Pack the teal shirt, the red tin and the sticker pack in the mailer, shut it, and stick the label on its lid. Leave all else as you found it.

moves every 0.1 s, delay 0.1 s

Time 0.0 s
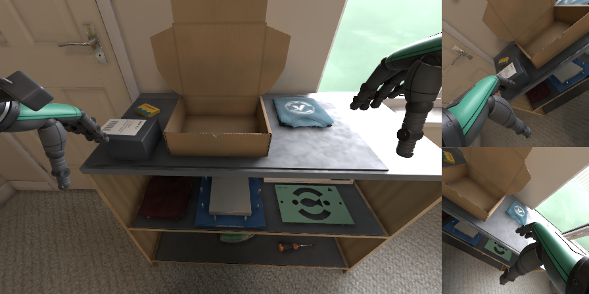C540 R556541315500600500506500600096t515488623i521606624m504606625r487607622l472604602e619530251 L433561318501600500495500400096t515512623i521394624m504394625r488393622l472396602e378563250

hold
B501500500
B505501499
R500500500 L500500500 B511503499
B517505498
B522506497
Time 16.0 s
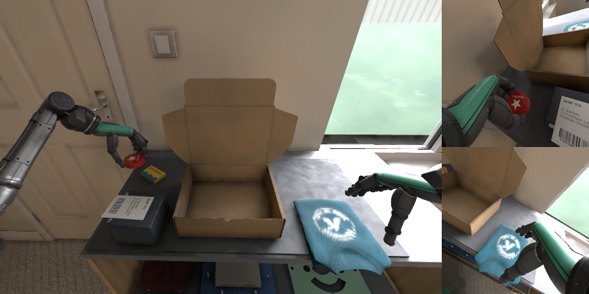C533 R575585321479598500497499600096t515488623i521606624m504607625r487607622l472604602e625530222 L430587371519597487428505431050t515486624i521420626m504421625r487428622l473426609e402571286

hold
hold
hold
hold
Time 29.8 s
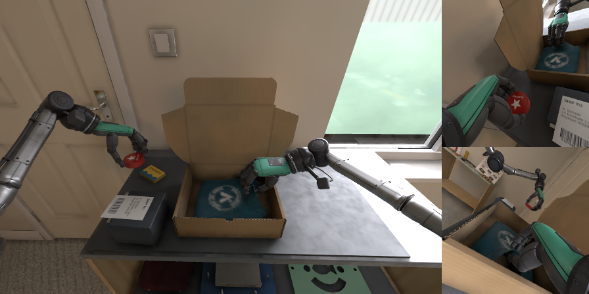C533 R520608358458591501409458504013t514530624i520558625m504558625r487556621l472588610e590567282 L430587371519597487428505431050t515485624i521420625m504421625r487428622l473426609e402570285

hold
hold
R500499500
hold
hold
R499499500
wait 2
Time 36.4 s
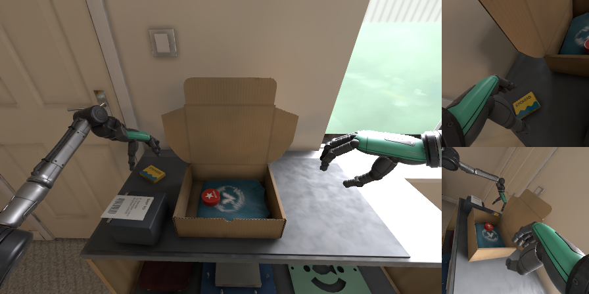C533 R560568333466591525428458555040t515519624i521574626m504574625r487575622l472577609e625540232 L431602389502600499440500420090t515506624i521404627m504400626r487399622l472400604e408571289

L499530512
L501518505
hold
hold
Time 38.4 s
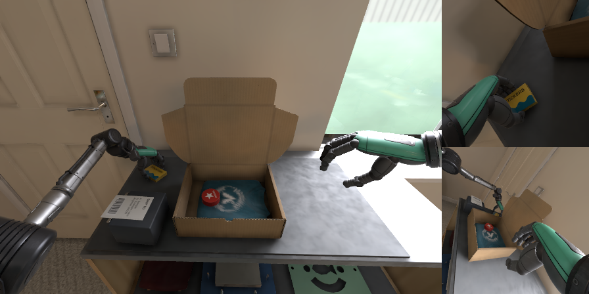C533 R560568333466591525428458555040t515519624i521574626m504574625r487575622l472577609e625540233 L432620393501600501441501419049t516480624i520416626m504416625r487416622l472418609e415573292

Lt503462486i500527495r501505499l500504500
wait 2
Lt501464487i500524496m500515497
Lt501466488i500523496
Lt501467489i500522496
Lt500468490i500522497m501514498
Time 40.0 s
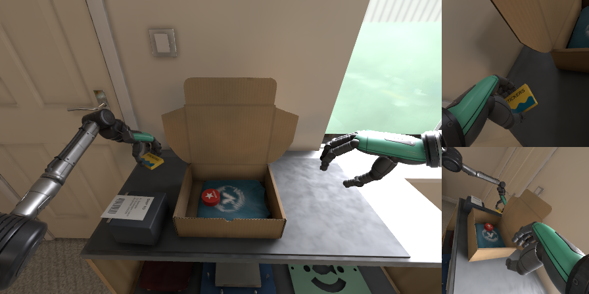C533 R560568333466591525428458555040t515519624i521574626m504574625r487575622l472577609e625540232 L432602392500600501441501419049t515482624i521418625m505418625r488417622l472422609e413569292

L513463465500496500500
L518477454499496499500
L525488448499495499500e477519472
L532492451499495499500
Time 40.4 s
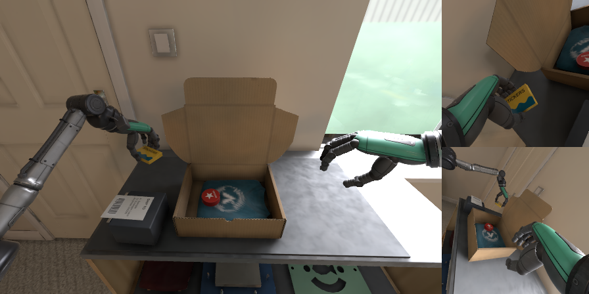C533 R560568333466591525428458555040t515519624i521574626m504574625r487575622l472577609e625540232 L437588377500600502445501416049t515482624i521418625m505418625r488417622l472422609e405573286

L542496460499495500500
R501500500 L550498470499496500500
L557499482499497500500
L559500490499497499500
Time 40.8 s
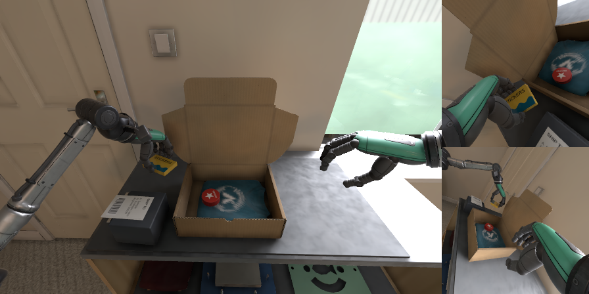C533 R560568333466591525428458555040t515519624i521574626m504574625r487575622l472577609e625540233 L454586362500600502451501413049t515482624i521418625m505418625r488417622l472422609e402579279

L560501496
L560502497500498500500
L560501498500498500500
L560501498500498500500
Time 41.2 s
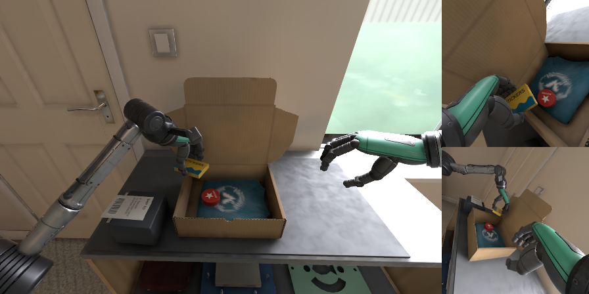C533 R560568333466591525428458555040t515519624i521574626m504574625r487575622l472577609e625540232 L478586361500600501455501411049t515482624i521418625m505418625r488417622l472422609e414580286

L559501498500498500500
L558503497501497500500
L554512497e534498508
L547525498501498500500e522496505
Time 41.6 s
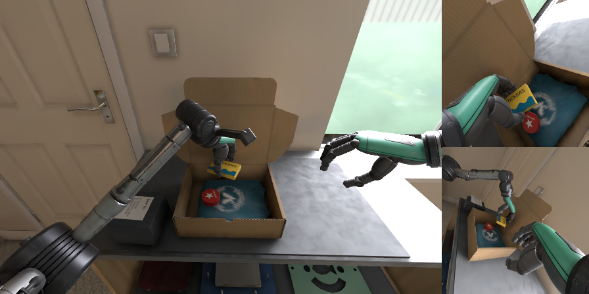C533 R560568333466591525428458555040t515519624i521574626m504574625r487575622l472577609e625540232 L502587360500600500458500409049t515482624i521418625m505418625r488417622l472422609e430580292

L529541499e508503499
L513550500
L501548500
L499537500
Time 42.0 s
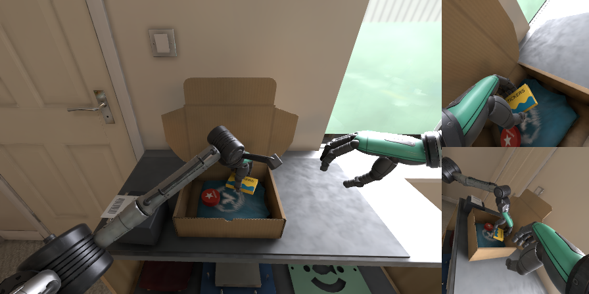C533 R560568333466591525428458555040t515519624i521574626m504574625r487575622l472577609e625540232 L513604360500600500459500409049t515482624i521418625m505418625r488417622l472422609e436581292

L499526499
L499520499
L499511500
L499504500
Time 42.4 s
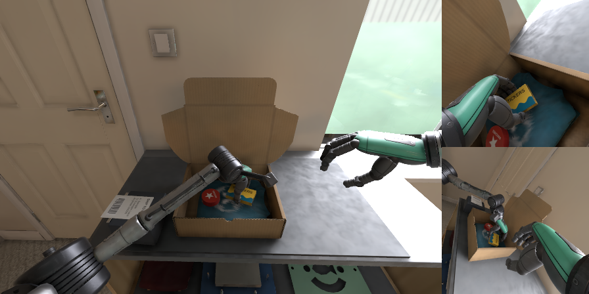C533 R560568333466591525428458555040t515519624i521574626m504574625r487575622l472577609e625540232 L513613359500600501459501409049t515482624i521418625m505418625r488417622l472422609e435585289

hold
Lt502469492i499518498m500513497
hold
R500496503499502501500t500501500i500498500r500497500l500496500 Lt501484497i500509499m500507499r500501500
R499491509496504503500t501509499i500494499m500497499 L500501500t500499500i501500500m500500501r500499500
R498485515493508505500t500502500i500497500m500498500r500498500l500499500 L500499500t500501500i500499500m500499500l500499500
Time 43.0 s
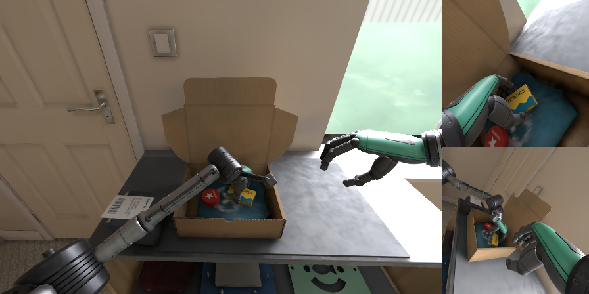C533 R560567333466591525429458556039t515520624i521573626m504574625r487573622l472575609e625540233 L513614360500600501459501409050t515483624i521418625m504418625r488417622l472422609e435586289

R497480519490510507500t500507499i500496499m500497500l501500500 L500497499t500501500i500499500m500498500r500498500l500498500
R497476522488512508500t500498500i500501500m500499500 L500489499t500501500i500498500m500498500r500497500l500497500
R497475523487512509500l500499500 L500475500t500502500i500497500m500497500r500497500l500496500
R497476523488513509500t500497501 L499459500t500512500i500492500m500493500r500492500l500489500
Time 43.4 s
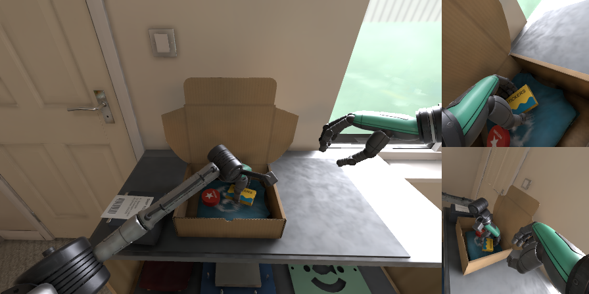C533 R559559341459590517442461572031t515525624i521570625m504571625r487572622l473574609e624543240 L513611359500600501459501409055t515485624i521415625m504415626r488415622l472420609e435585289

R497476523488513509500e493499525 L498448500500499499500t500511500m500493500l501493500
R496475523488513509500e492495526 L490445500499499498500t500507500i500497500m500497500r500497500
R495474525488513509500 L477448500499498496500i500502500m500501500r500501500l500498499
R493475526488513508500 L462457499498496493500r500503500
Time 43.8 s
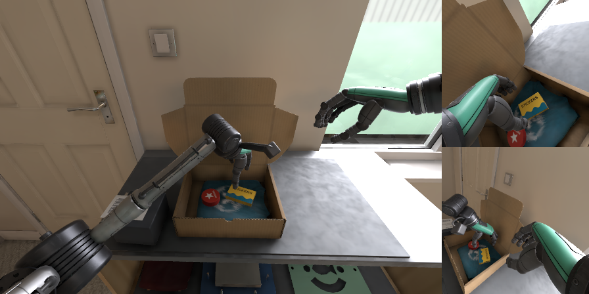C533 R557549350450586509461468586034t515522625i521571625m504571625r487572622l472574609e621543251 L510591360502600501460501408072t515496624i521409626m504409626r488408622l474415610e435579293

R491474528488513508500 L452467498497495490500e466498494
R489472531488513508500 L445476498497495489500
R487470534488513509500 L442479498497495489500
R484470537488513509500 L442480498496495489500
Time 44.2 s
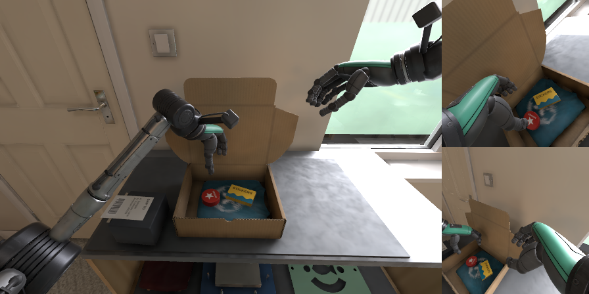C533 R554538362441580504480481596034t515522625i521571625m504571625r487572622l472574609e615541263 L491579359515599499466504406070t515496624i521411626m504411626r488411622l473413610e423578291

R481469540489512508500 L442479498496495489500
R476472540490512507500 L443479498497495489500
R471479538491511507500 L442479498497495489500
R470492529493508505500 L443479498497495489500
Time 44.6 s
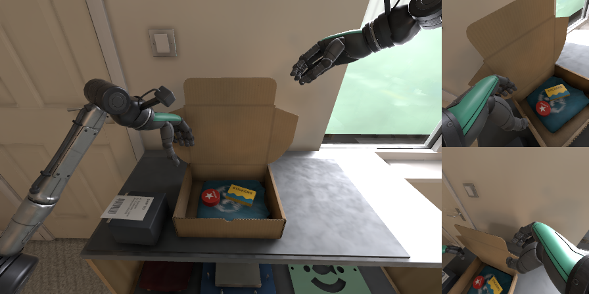C533 R545527377432573502498496600034t515522625i521571625m504571625r487572622l472574609e603534279 L469570358531595497474505404070t515496624i521411626m504411626r488411622l473413610e410579284

R474507516 L443479498497495489500
R482513505500502501500 L450482498497496491500
Re503503498 L460485498497497493500
L475490498498498495500
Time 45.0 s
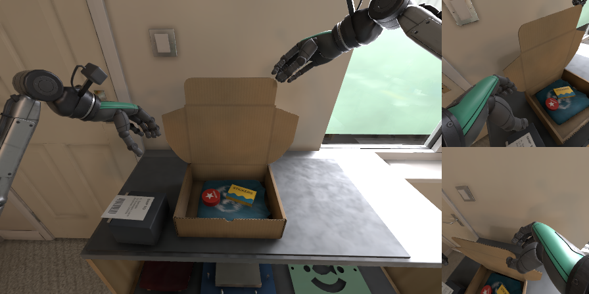C533 R536529384429571502503500600034t515522625i521571625m504571625r487572622l472574609e594532286 L448562357544590495480504402070t515496624i521411626m504411626r488411622l473413610e401578278

R501499499500500500500 L488495499
L497499500
R500500500
hold
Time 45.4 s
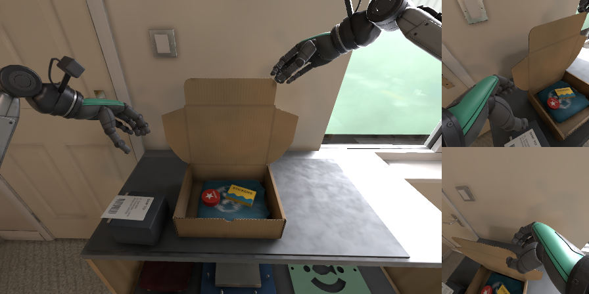C533 R535529383429571502504500600034t515522625i521571625m504571625r487572622l472574609e594532286 L443561357547588495482504402070t515496624i521411626m504411626r488411622l473413610e398577277

L500499501500499500500t500497500i500502500m500503500r500502500l499499500
L500496509500498498500t500491500i500508500m500508500r500508500l499505500
L500492520499497495500t500488500i500511500m500512500r500512500l500509499
R500500500 L500487532498496491500t500489500i500511500m500512500r500512500l500509499
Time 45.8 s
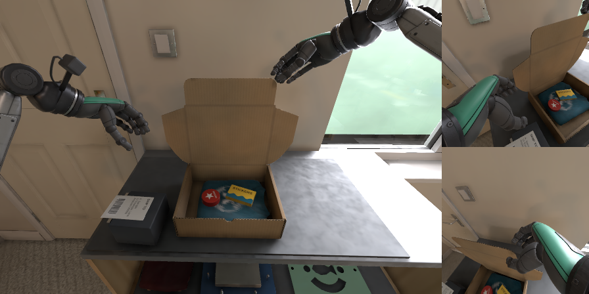C533 R536529384429571502503500600034t515522625i521571625m504571625r487572622l472574609e594532286 L443560358548588495483504402063t515492624i521414626m504414626r488414622l473414610e399577278

L499483540497495489500t500490500i500510500m500507500r500505500l500507499
L499482543497494488500t500491499i500505499m500503499r500505500
L501483543498493487500t500501500i500502500m500503500r500503500l500502500
L506490540498494488500t500499500i500502500m500503500r500503500l500501500
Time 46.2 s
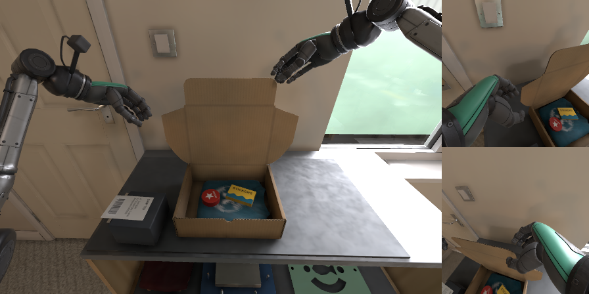C533 R536529384429571502504500600034t515522625i521571625m504571625r487572622l472574609e594532286 L443554373560580495489501401037t515479624i521427625m504425625r488425622l473425609e405570287

L512499534498495491500t501488498i500508499m500504499
L516508520499496495500t500499500i500501500m500501500
L516512507t499502500
L510509500
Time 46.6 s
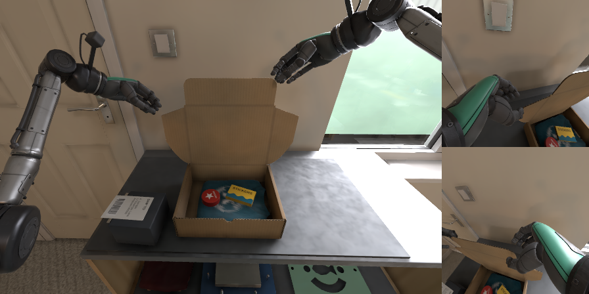C533 R536529384429571502504500600034t515522625i521571625m504571625r487572622l472574609e594532285 L449553386570571497496499400029t516474624i521431625m505429625r488428622l473426609e412565294

L504504499
hold
L500500500
hold
R498502500t500506500i500496500m500496500r500495500l500495500 L502501499t500496501i500505500m500505500r500506500l500505500
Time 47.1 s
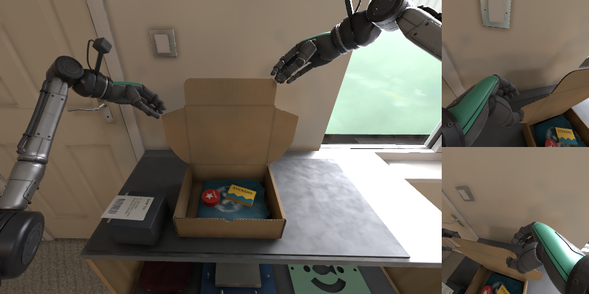C533 R536529384429571502503500600034t515522625i521571625m504571625r487572622l472574609e594532286 L450555387570571497497500400034t515478624i521429625m505428625r488428622l473426609e413568293

R494505501 L506505498
R490508501t500506500i500496500m500496500r500495500l500495500 L510509497t500496500i500505500m499505500r500506500l500505500
R488510501t500505500i500496500m500496500r500495500l500495500 L511511497t500494500i500505500m499505500r500506500l500505500
R489510501t500504500i500496500m500496500r500495500l500495500 L511510498i500505500m500505500r500506500l500505500
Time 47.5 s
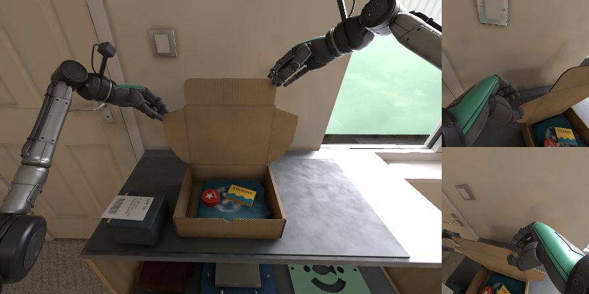C533 R533531384429571502503500600023t515529625i521567625m504567625r487566622l472568609e594532286 L453557386570571498497500400024t515473625i521434625m504434626r488435622l473432609e413569293

R490509502t500504500i500496500m500496500r500495500l500494500 L511509498t500495500i500505500m500506500r500506500l500505500
R492507501t500505500i500496500m500496500r500495500l500494500 L508507498t500495500i500505500m500506500r500506500l500505500
Rt500505500i500496500m500496500r500495500l501494500 L504504498t500495500i500505500m500506500r500506500l500504500
Rt500505500i500495500m500496500r500495500l501494500 Lt500495500i500506500m500506500r500506500l500505500
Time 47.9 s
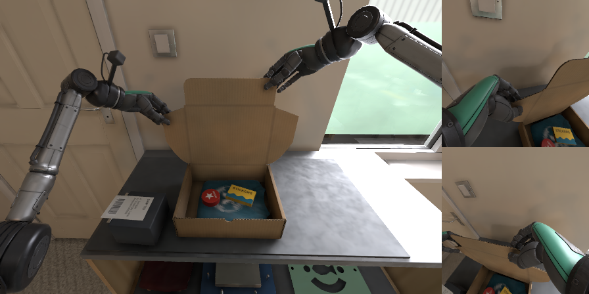C533 R529535385429571502503500600012t515535625i521561625m504561625r487560622l472560609e593534287 L457561385570571498497500400011t515467625i521441626m504441626r488443622l472438609e414572291

Rt500505500i500495500m500496500r500495500l500494500 Lt500494500i500506500m500506500r500506500l500505500
R500499499503500500500t500505500i500495500m500496500r500495500l500495500 Lt500494500i500506500m500505500l500505500
R500500497507500500500t500505500i500495500m500495500r500495500 Lr500502499l500505500
R500501495512500499500t500501499i500495500m500495500r500499500 Lt501491497i499504498m500502498r500503499l500507500
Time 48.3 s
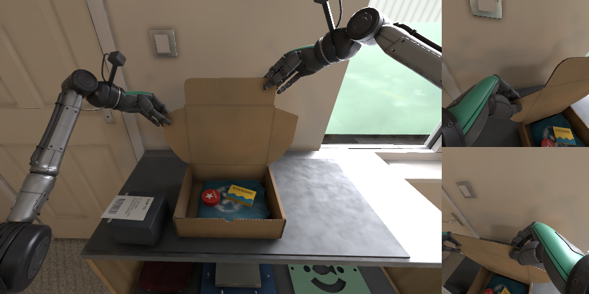C533 R529535384429571504503498600002t515539625i521556626m504556625r487554622l472553610e593534287 L457561385571571498497500400000t515463625i521447626m504447626r487448622l472444609e414573291

R500501492517500499500i500499500m500495500 Lt502483493i499507496m501504497r500503499
R499502491520500500500t500508497i499496498m500500499r501498499l500498500e522510483 Lt502477489i499510495m501506496r501503499
R499503491521500500500t501517495i499493497m500499499r501497499e521511482 Lt502478490r501504498
R500503491520500500500t502523491i499488495m500497497 Lt502478491
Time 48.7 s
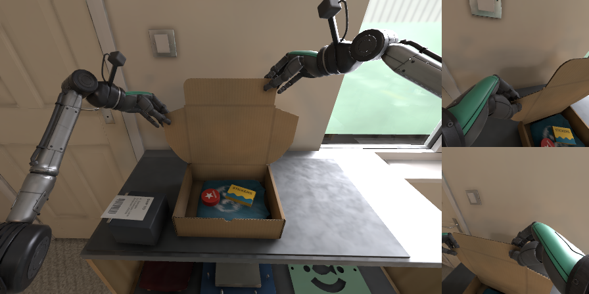C533 R529535382430568521504474596000t516540624i521555626m504554625r487552622l472552610e601538281 L457561385570571497497500400000t515461624i521448625m504448625r487448622l472451609e414573291

R500503490520500500500i499485494m500495497r500497499
R499504490521500500500t501520492i499483493
R499505490521500499500t500519492
R499506490521499499500
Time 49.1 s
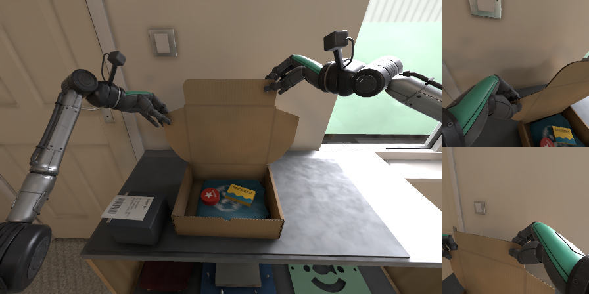C533 R529535380431561538504451587000t517543624i522557626m504554624r488550621l472551609e607543274 L457561385570571497496500400000t515461624i521449625m504448625r487448622l472451609e414573291

R499507490521499500500t498519492i497484494
R499509489521499500500
R499512489520500500500
R499518489520500500500t497517493i499482493m501497499r500499500
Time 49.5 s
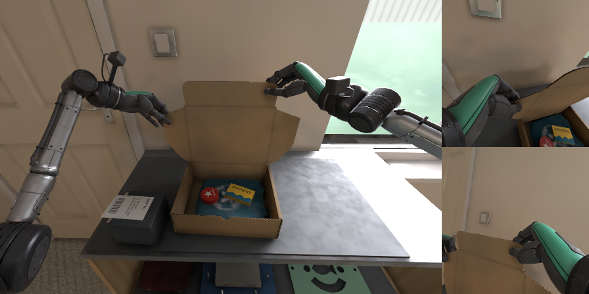C533 R529537375431547555502426567000t518544624i520559627m504553624r488549621l472551609e610553269 L457561385570571498496500400000t515461624i521449625m504448625r487448622l472451609e414573291

R500525488521500500500
R501530491519501499500m501495498
R501533495514501500500t499517492i500482494
R501530500508501500500
